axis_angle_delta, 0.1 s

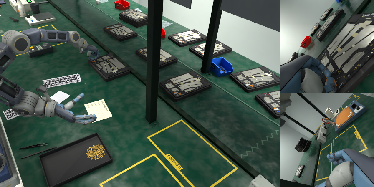R 617 -303 241, 100 -2 5, 0 -90 -43, 81, tips 13 -10 103, 18 89 104, 3 90 105, -11 90 102. L 920 314 43, 7 1 -100, -100 -3 -7, 0, tips 14 -29 90, 16 -44 92, 6 -37 57, -8 -35 50. Camera 390 -988 849, 44 65 -62, 83 -56 0

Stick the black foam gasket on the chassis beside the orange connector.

right position: 0.0 0.0 0.0; rotation: -0.11 -0.99 -0.02 0.1
left position: 0.2 0.0 -1.4; thumb: 0.1 -0.4 -0.2; index: 0.1 0.3 -0.1; middle: 0.0 0.0 0.0; ring: 0.0 0.0 0.0
